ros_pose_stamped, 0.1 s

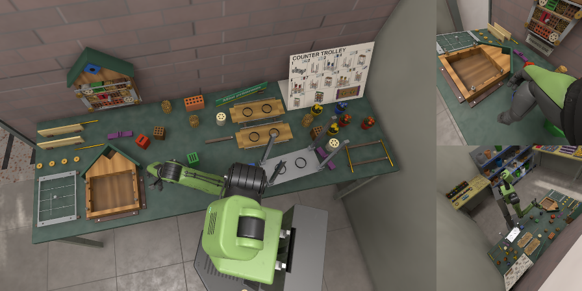R 442 -192 145, 7 31 -95, 77 -62 -15, 69, tips 15 4 124, 24 89 126, 7 89 126, -10 40 66. Base. Camera 92 81 1381, 9 -37 -92, -97 -22 -1
pose: {position: {x: 0.4424, y: -0.1920, z: 0.1447}, orientation: {x: -0.896, y: -0.414, z: -0.097, w: 0.128}}
gripper: {position: 0.0693}
thumb: {thumb_x: 0.0153, thumb_y: 0.0045, thumb_z: 0.1242}
index: {index_x: 0.0238, index_y: 0.0887, index_z: 0.1256}
middle: {middle_x: 0.0066, middle_y: 0.0889, middle_z: 0.1257}
ring: {ring_x: -0.0099, ring_y: 0.0403, ring_z: 0.0659}
base: {forward: 0.0000, left: 0.0000, turn_left: 0.000}

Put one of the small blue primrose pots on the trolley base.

pose: {position: {x: 0.4503, y: -0.2177, z: 0.1371}, orientation: {x: -0.878, y: -0.469, z: -0.061, w: 0.078}}
gripper: {position: 0.0696}
thumb: {thumb_x: 0.0154, thumb_y: 0.0043, thumb_z: 0.1242}
index: {index_x: 0.0237, index_y: 0.0889, index_z: 0.1256}
middle: {middle_x: 0.0066, middle_y: 0.0891, middle_z: 0.1257}
ring: {ring_x: -0.0099, ring_y: 0.0404, ring_z: 0.0659}
